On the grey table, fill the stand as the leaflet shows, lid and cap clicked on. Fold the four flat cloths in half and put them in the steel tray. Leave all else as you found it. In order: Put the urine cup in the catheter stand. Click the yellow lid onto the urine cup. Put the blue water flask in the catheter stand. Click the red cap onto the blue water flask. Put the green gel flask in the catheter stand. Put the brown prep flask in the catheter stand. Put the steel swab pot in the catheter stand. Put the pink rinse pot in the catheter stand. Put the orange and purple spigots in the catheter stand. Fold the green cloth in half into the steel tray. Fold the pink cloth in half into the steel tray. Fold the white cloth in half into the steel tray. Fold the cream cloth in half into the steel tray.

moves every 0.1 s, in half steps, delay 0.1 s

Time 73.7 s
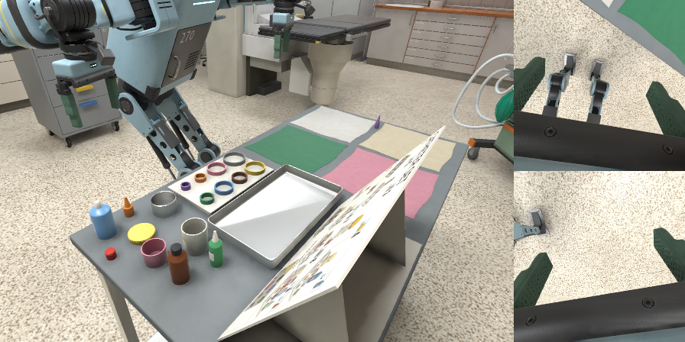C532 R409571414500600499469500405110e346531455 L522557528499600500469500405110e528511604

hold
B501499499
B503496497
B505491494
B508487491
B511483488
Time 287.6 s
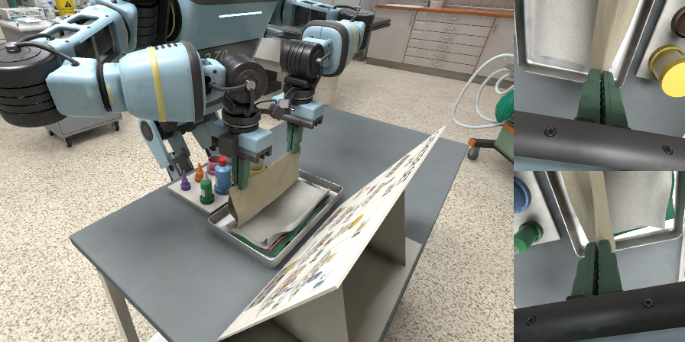C532 R495591375500600498579499439002e420533357 L523590413500600501422499563002e566528477

R517524486 L518524485
R517524486 L517524486
R517522489 L515524487
R515520490 L515522490
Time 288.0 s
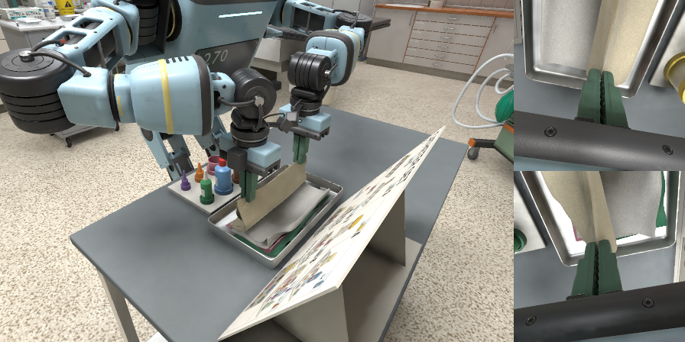C532 R499596372500600498579499439002e423536357 L527595410500600501422499563002e565531476

R511516491 L512516493
R508512494 L508510494
hold
hold
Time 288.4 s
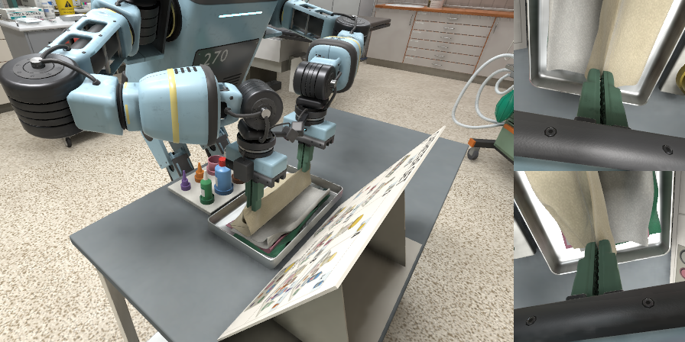C532 R501600370500600497579499439002e426537357 L530599408500600501422499563002e564533476

hold
hold
hold
R503504497 L505504496
R508508494 L508508494
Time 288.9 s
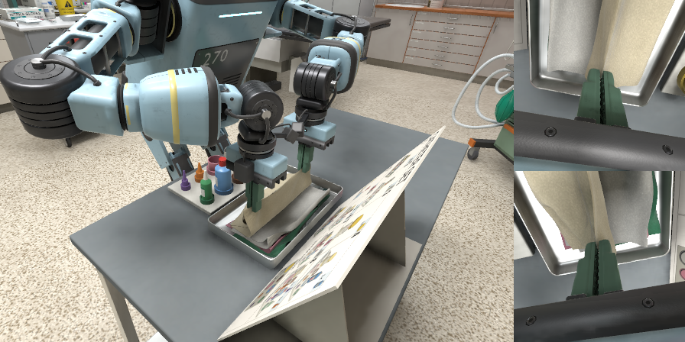C532 R501600370500600497579499439002e426537357 L530599408500600501422500563002e564533476

R512512490 L511512491e496498495
R515514487 L514514488
R517516489 L518516487
R518516487502500499500e516500500 L518516487
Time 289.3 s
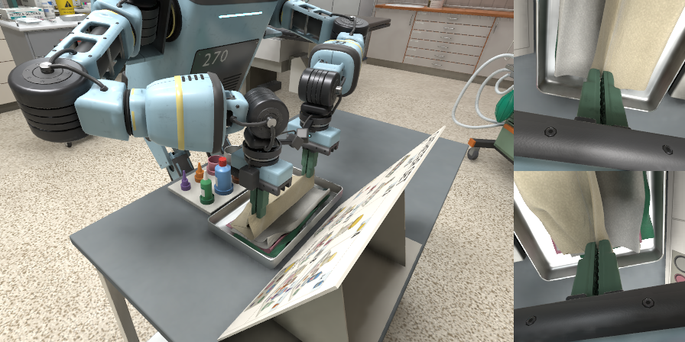C532 R504603368500600498579499439002e428539357 L533602405500600501422499563002e563533475

R518516487 L518518487
R517516486 L517518486
R515520487 L515518487
R515520487 L515518487
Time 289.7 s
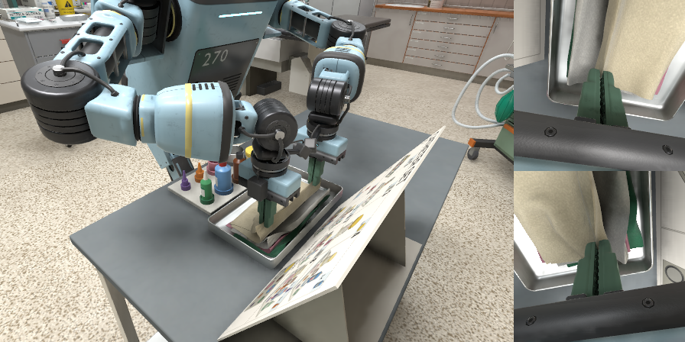C532 R508607365500600498579499439002e431540357 L537606402500600501422499563002e561535474

R515518490 L517520489
R515518490 L515518490
R512514490 L511514491
R508510494 L506510492
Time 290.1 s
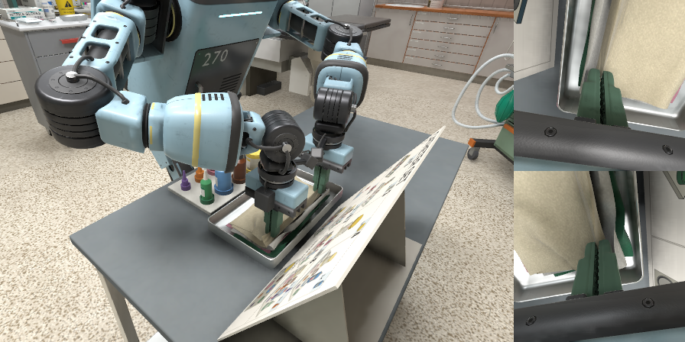C532 R511611363500600498579499439002e435542358 L540610400500600501422499563002e559537473

R503506497
hold
hold
hold
R506500495 L507500496
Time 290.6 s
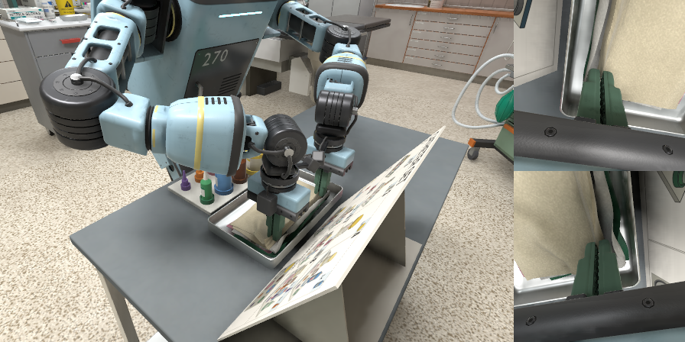C532 R512612362500600498579499439002e436542358 L540611399500600500422500563002e558538472

R509498492 L512500493
R508498494
hold
hold
